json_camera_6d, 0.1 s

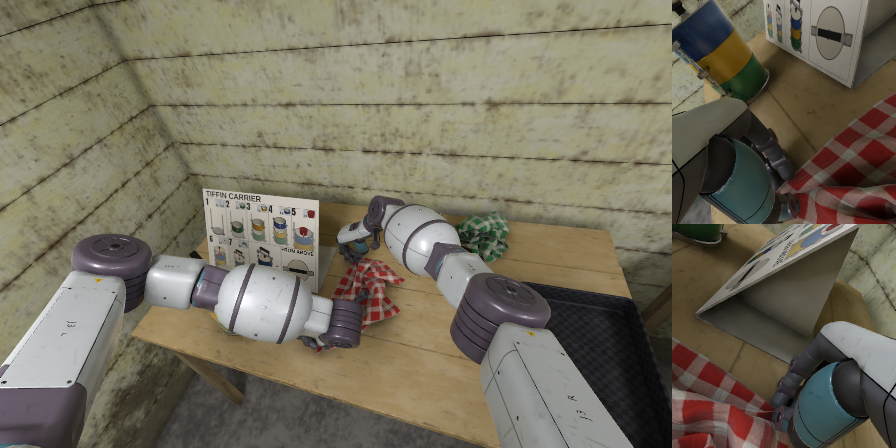R 64 112 1074, 16 70 69, -89 -20 40, 0, tips 23 52 149, 31 68 153, 6 66 151. L -42 324 884, 16 70 70, 89 21 -41, 15, tips 22 -40 153, 30 -76 155, 6 -73 155. Base. Camera 858, -15 -70 -70
{"right": {"position": [0.064, 0.112, 1.074], "rotation": [-0.421, 0.684, -0.596, -0.893, -0.197, 0.404], "gripper": 0.000, "thumb": [0.023, 0.052, 0.149], "index": [0.031, 0.068, 0.153], "middle": [0.006, 0.066, 0.151]}, "left": {"position": [-0.042, 0.324, 0.884], "rotation": [0.437, -0.684, 0.584, 0.885, 0.212, -0.414], "gripper": 0.015, "thumb": [0.022, -0.040, 0.153], "index": [0.030, -0.076, 0.155], "middle": [0.006, -0.073, 0.155]}, "base": [0.000, 0.000, 0.000]}

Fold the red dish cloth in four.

{"right": {"position": [0.065, 0.115, 1.076], "rotation": [-0.420, 0.684, -0.596, -0.893, -0.194, 0.406], "gripper": 0.000, "thumb": [0.027, 0.081, 0.135], "index": [0.029, 0.044, 0.142], "middle": [0.007, 0.058, 0.148]}, "left": {"position": [-0.042, 0.327, 0.887], "rotation": [0.439, -0.679, 0.588, 0.884, 0.212, -0.416], "gripper": 0.005, "thumb": [0.022, -0.045, 0.153], "index": [0.030, -0.070, 0.155], "middle": [0.006, -0.068, 0.155]}, "base": [0.000, 0.000, 0.000]}
